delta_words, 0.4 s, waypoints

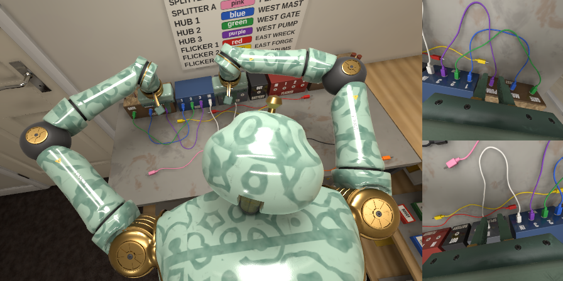R 12 589 520, -2 99 16, -99 0 -13, 22. L -232 588 493, -2 99 17, -99 0 -12, 22. Base. Camera 692, -8 86 51, 100 9 0

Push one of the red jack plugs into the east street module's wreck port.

R away 1 tipaway 0 L right 1 away 1 ccw 1 B500383500
